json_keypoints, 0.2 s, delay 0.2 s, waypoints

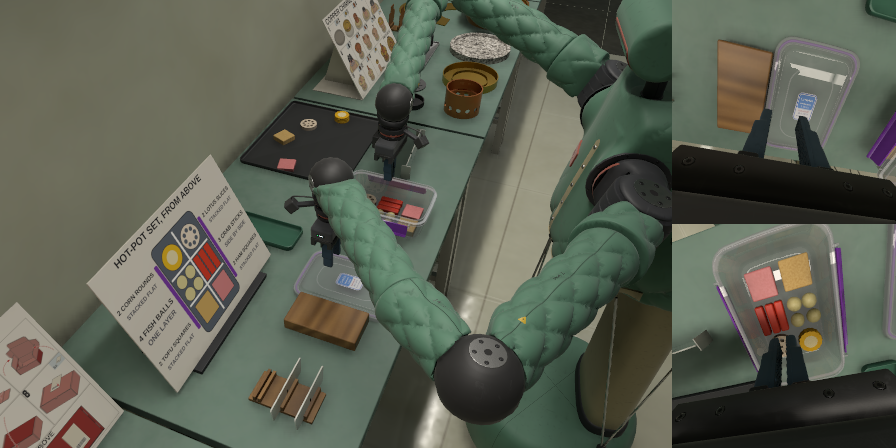R 589 3 958, 0 0 -100, 17 99 0, 8. L 652 327 961, 0 -1 -100, -14 -99 1, 30. Base. Camera 408 1196 1863, 19 -72 -67, -97 -26 0
{"right": {"points": [589.1, 2.7, 1077.7, 586.4, -10.9, 957.7, 591.1, 16.3, 957.7]}, "left": {"points": [652.1, 327.6, 1080.9, 648.9, 301.9, 961.1, 655.9, 351.8, 960.8]}, "base": [0.0, 0.0, 0.000]}

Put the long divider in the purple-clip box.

{"right": {"points": [585.8, -23.2, 1074.0, 579.4, -45.2, 954.0, 593.5, -1.0, 954.1]}, "left": {"points": [652.9, 326.6, 1081.3, 648.8, 300.9, 961.5, 656.1, 350.8, 961.1]}, "base": [0.4, -0.4, 0.001]}
